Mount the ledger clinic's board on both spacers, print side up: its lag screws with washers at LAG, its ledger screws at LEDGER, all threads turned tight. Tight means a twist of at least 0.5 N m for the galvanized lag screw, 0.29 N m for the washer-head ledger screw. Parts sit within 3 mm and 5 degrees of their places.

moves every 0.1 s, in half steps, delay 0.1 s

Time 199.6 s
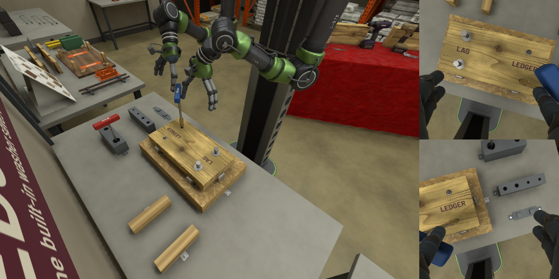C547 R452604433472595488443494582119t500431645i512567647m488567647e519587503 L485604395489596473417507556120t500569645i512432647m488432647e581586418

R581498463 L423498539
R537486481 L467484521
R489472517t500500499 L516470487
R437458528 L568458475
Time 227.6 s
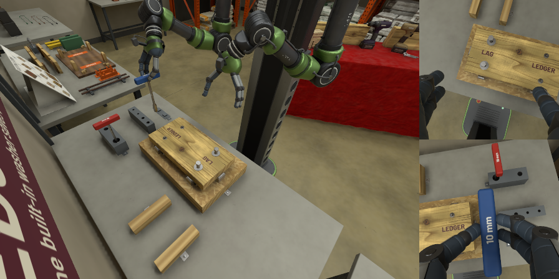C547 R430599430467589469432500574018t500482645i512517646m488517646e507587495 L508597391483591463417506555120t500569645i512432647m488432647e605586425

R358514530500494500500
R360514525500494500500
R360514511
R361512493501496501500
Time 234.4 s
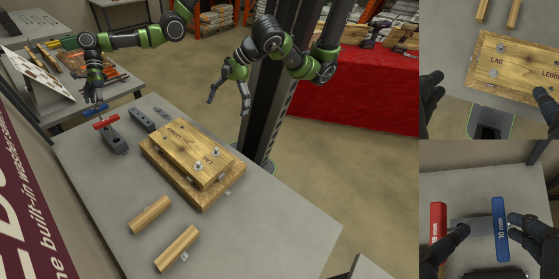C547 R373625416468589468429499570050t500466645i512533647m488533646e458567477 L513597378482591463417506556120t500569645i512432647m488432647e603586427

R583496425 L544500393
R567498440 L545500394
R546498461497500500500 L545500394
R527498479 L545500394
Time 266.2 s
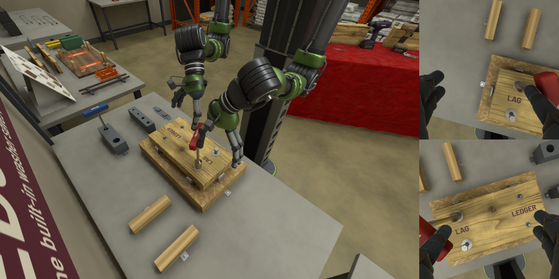C547 R478606377472595488445494583111t500440648i512568647m488568646e506584475 L502607338489596473419507558108t500557649i512432647m488432647e577584403

R560504464t500491498 L446498545t500515496
R544502465t500486496 L461498541t500519495
Rt500481495 L474500534t500522494
Rt500478494 Lt500524492
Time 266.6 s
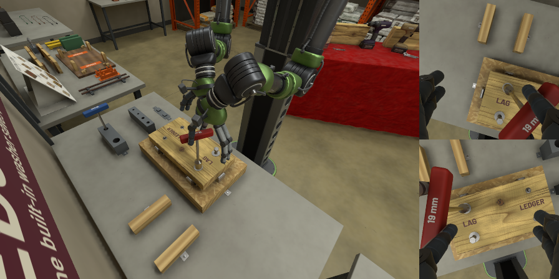C547 R486607373472595489443493582103t500447649i512568647m488568646e508584474 L495607341489595472417506555107t500556649i512432647m488432647e574584403

Rt500473493 Lt500525491
Rt500471491 Lt500525490
Rt500471490 Lt500523491
Rt500474490 Lt500519492
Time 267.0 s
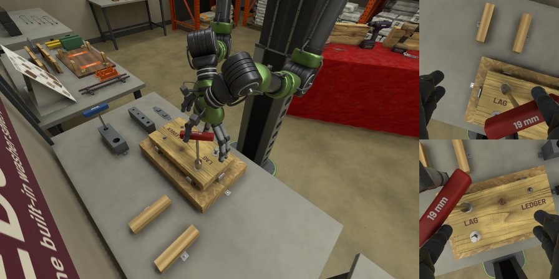C547 R486607373472595489442492581113t500438648i512568647m488568646e508583472 L494607342489595472416506554121t500570645i512432647m488432647e574584404

R503494494t500476490
Rt500479491 Lt500510495
Lt500507496
Rt500485493 Lt500504498
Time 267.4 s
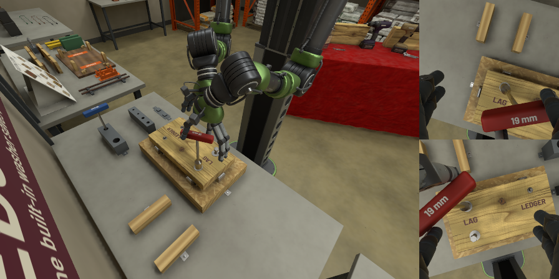C547 R487607373472595489441492581125t500426644i512568647m488568646e508583472 L494607343489595472416506554126t500578642i512432647m488432647e574584404

Rt500487494 Lt500502499
R499492496t500489494 L501498507t500501500
R483482514t500490495 L517486489t500499500
R464468535t500492496 L539474468t500499500
R439454540t500495497 L563458461t500497501
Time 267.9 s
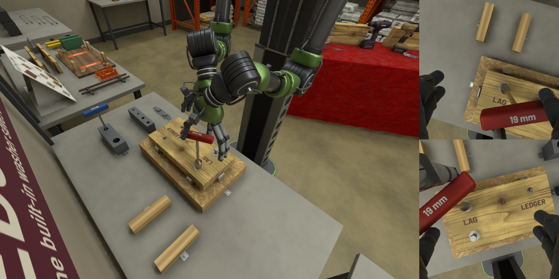C547 R486607373472596489441492580126t500423642i512568647m488568646e508583472 L494607342489595472416506554126t500577643i512432647m488432647e574584404

R425450535t500502501 L580452470t500495502
R421458505t500510505 L582458501t500494503
R425470472t500512505 L577472533t500495502
R454492433t500510504 L547492571
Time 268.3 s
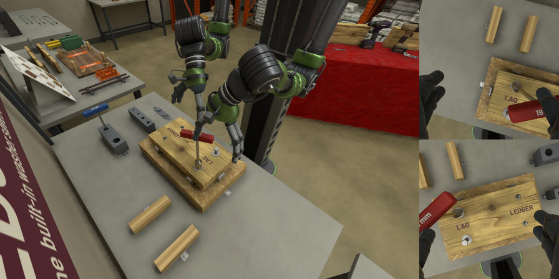C547 R476600377472595488442493581126t500420641i512568647m488568646e505583473 L504600338488595472417506556123t500572644i512432647m488432647e576584402

R484510406t500506502 L516510599
R504534418 L498534586
R506550452 L497552554
R496546499 L507548507
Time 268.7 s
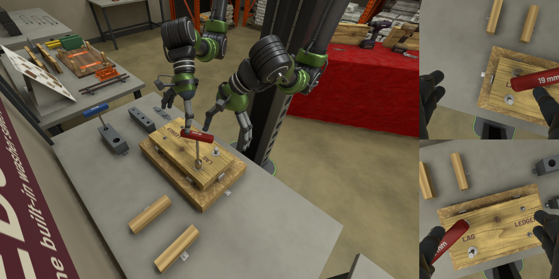C547 R471601366472595489442493581120t500430645i512568647m488568646e501579462 L509601349489595472417507556120t500569645i512432647m488432647e583586411

R487532532 L516532473
R490514555 L513514451
R498506564 L503504441
R515502567 L487500440
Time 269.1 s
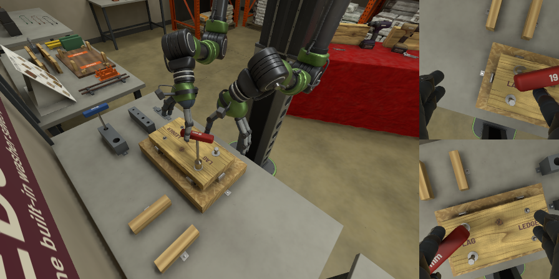C547 R470607367472595488442493581121t500429645i512568647m488568646e502580465 L510607348489595472417506556121t500571645i512432647m488432647e585586413

R533504565t500507502 L468498436t500495502
R552504556t500509503 L450498446t500493503
R566506542t500510503 L435498460t500493503
R573508521 L428498481
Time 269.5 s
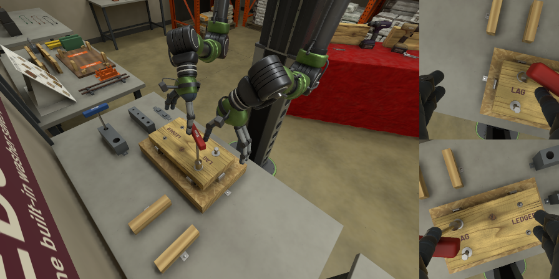C547 R472606375471595488445494583123t500428644i512568647m488568646e504583473 L508608341488596474420506560119t500568646i512432647m488432647e580585406

R574508501t500501501 L426498505t500505499
R570506480t500496499 L435498528t500510497
R561504462t500491498 L444498543t500514496
R546502464t500486497 L460498542t500518495
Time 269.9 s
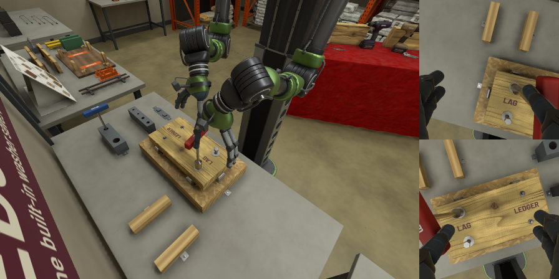C547 R481607376472595488444494583107t500444649i512568647m488568646e507584476 L499608338489596473418507557106t500555649i512432647m488432647e575584403

Rt500482496 Lt500522493
Rt500478494 Lt500525492
Rt500474492 Lt500526491
Rt500471491 Lt500526491
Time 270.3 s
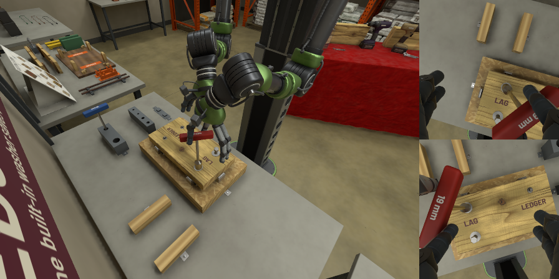C547 R486608373472595489443493582104t500447649i512568647m488568646e508583473 L494607342489595472417506555109t500558648i512432647m488432647e574584404

Rt500471490 Lt500523491
Rt500473490 Lt500519492
Rt500476490
Rt500479491 Lt500511495
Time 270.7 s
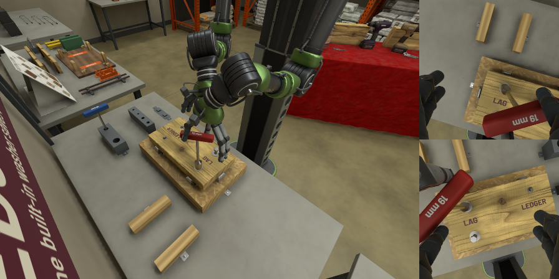C547 R487608373472595490442492581118t500433646i512568647m488568646e508583472 L494607342489595472416506554126t500575644i512432647m488432647e574584404

Lt500507496
Rt500485493 Lt500505497
Rt500488494 Lt500502498
R500494494t500489495 Lt500501499
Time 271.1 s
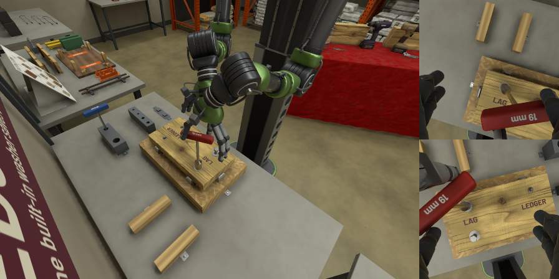C547 R487608373472595489441492580126t500425644i512568647m488568646e508583472 L494607343489595472416507554126t500577642i512432647m488432647e574584404

R487484510t500490495 L513490493t500501500
R469470531t500492496 L534476472t500500501
R444456540t500494497 L558462462t500498501
R426450539t500500499 L578452465t500495502
R419456512t500509504 L582456492t500494502
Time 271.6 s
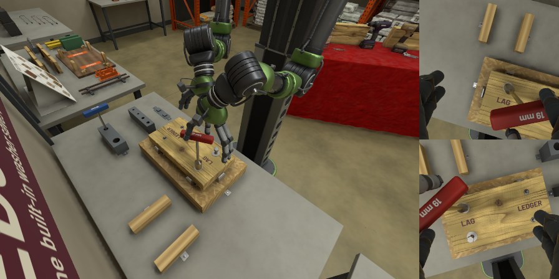C547 R483605375472595488441493581126t500418640i512568647m488568646e507584474 L497605340489595472417506555126t500577643i512432647m488432647e574584403

R421468479t500512505 L579468526t500494502
R447486440 L553488566
R480506408t500506502 L520506598
R502528414t500503501 L500530592
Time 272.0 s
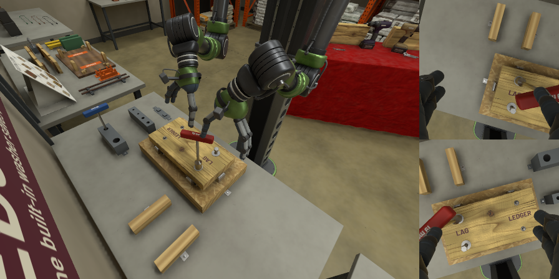C547 R471600374472595488442493581123t500428644i512568647m488568646e503582469 L509600341488595472417506556121t500570645i512432647m488432647e579585405

R506550443 L495550561
R497550489 L507550516
R487536527 L516536479
R487516552 L515516455
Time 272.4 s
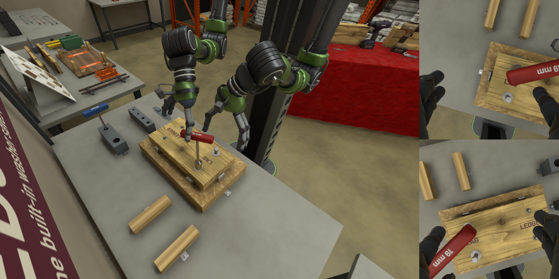C547 R471605364472595489442493581120t500431645i512568647m488568646e502579462 L509605351489595472417507556120t500569645i512432647m488432647e585587414

R495504564 L506506443
R511502565 L489500440
R532504567t500506502 L471498436t500495502
R549504559t500509503 L453496443t500494503
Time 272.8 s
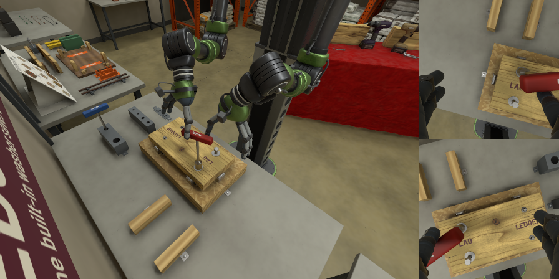C547 R469607370472595488444494582126t500424643i512568647m488568646e503582468 L511608345488596474419506558125t500574643i512432647m488432647e583586411

R566506547t500510504 L437496453t500493503
R575508528t500510503 L425498469
R578510508t500505502 L422498492
R574508484 L430496520t500510498
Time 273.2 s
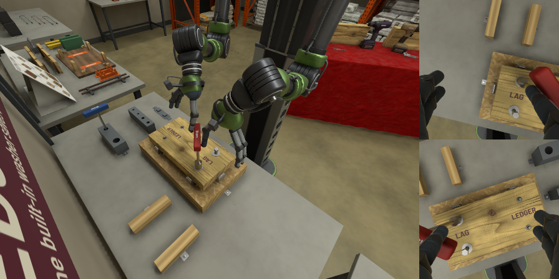C547 R476607377471595488446494584114t500437647i512568647m488568646e506584475 L504608338488596474420507560109t500558648i512432647m488432647e577584404

R567506468t500492498 L442496540t500517496
R553506465t500485496 L453498543t500522494
R536506474t500478495 Lt500528492
Rt500471493 Lt500533490
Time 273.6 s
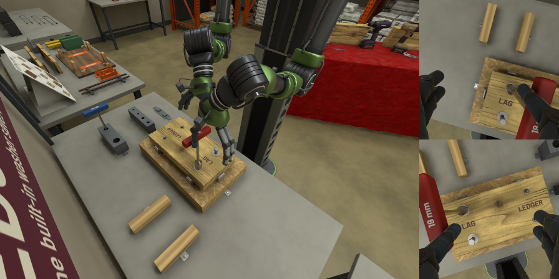C547 R484607374472595488444494583098t500453650i512568647m488568646e508584474 L496607340488595472417506556099t500548650i512432647m488432647e574584403

Rt500466491 L486504522t500537489
Rt500466489 Lt500537487
Rt500464488 Lt500536486
Rt500464487 Lt500532485
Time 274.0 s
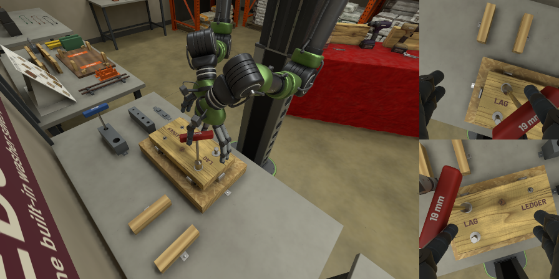C547 R486608373472595489443493582105t500445649i512568647m488568646e508584473 L495607341489595472416506554112t500561648i512432647m488432647e574584403

Rt500466486 Lt500527486
Rt500471486
Rt500476488 Lt500512493
Lt500507496
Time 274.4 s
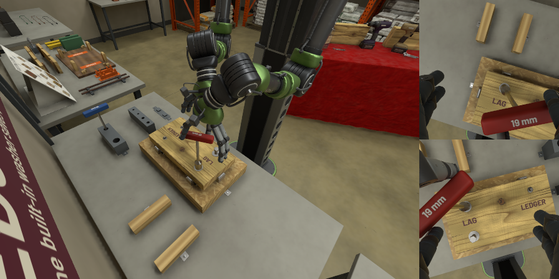C547 R486608373472596490441492581125t500426643i512568647m488568646e508584473 L493608342489595472416506554126t500583639i512432647m488432647e574584404

Rt500485492 Lt500503499
Rt500488494 Lt500500501
Rt500491495 Lt500497502
Rt500493496 Lt500495502
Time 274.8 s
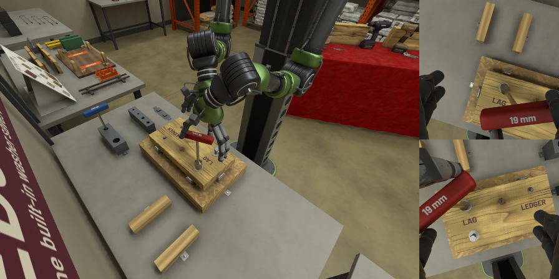C547 R487608373472596489441492580126t500420641i512568647m488568646e508583472 L493607343489595472416506554126t500584640i512432647m488432647e574584404

R497492494t500495497 L506500506t500493503
R481480513t500497499 L521490487t500492503
R463466534t500498500 L543474467t500491503
R440454542t500501501 L564460460t500492503
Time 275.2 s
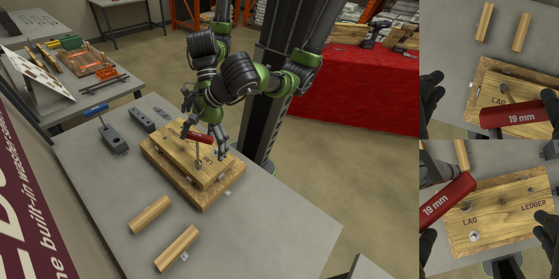C547 R486608373472596489440492580126t500421641i512568647m488568646e508583472 L494607343489595472416506554126t500577643i512432647m488432647e574584404

R425452535t500505502 L578452468
R419458506t500510503 L581458499
R424472474t500509503 L575472533
R454490433t500507503 L546492573
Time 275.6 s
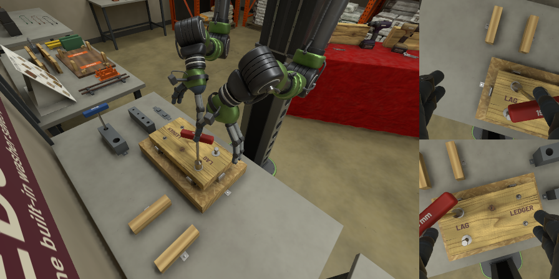C547 R476601377472595488442493581126t500423643i512568647m488568646e505583473 L504601337488595472417506556120t500569645i512432647m488432647e576584402

R484510406 L516510599
R504532418t500502501 L498534586
R506550452 L498552552
R496548499 L507548507
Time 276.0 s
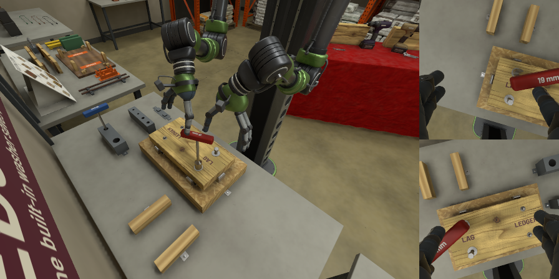C547 R471601366472595489442493581120t500430646i512568647m488568646e501579463 L509601349489595472417507556120t500569646i512432647m488432647e583586411

R487532532 L517532475
R490514555 L513512453
R498504564 L503502441
R516502565 L485498439
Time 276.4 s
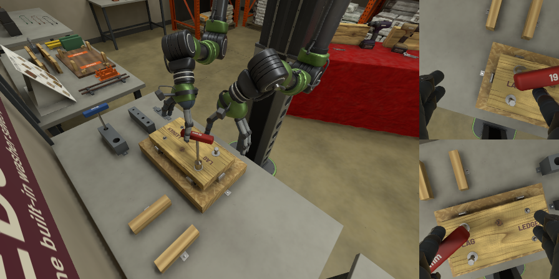C547 R470607367472595488442493581121t500430645i512568647m488568646e502581465 L510608348489595472417506556121t500570645i512432647m488432647e585587413

R535504564t500507502 L468496436t500495502
R555504556t500509503 L450496446t500494502
R567506543t500510503 L435496457t500494502
R573506523t500509503 L425498475t500497501
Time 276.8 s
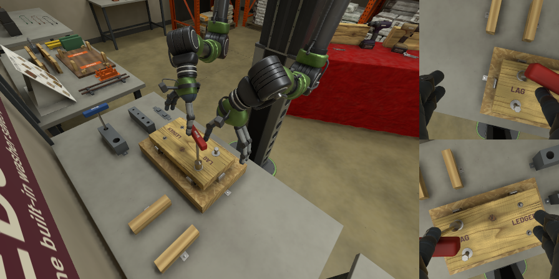C547 R472607375471595488446494584124t500427644i512568647m488568646e504583472 L509608341488596475421506561120t500569645i512432647m488432647e580585407

R576508504 L422498501t500506499
R574506481t500496499 L432496525t500512497
R567506465t500490497 L443496542t500518496
R548506467t500484496 L457498542t500523494
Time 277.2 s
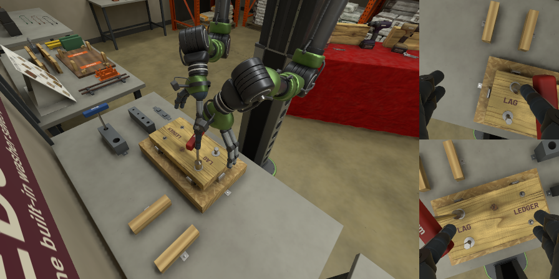C547 R481607376472595488445494584104t500446649i512568647m488568646e507584475 L499608338489596473419507558103t500552650i512432647m488432647e575584403

R531506475t500478495 Lt500527492
Rt500472493 Lt500531491
Rt500469492 Lt500534489
Rt500467490 Lt500534488
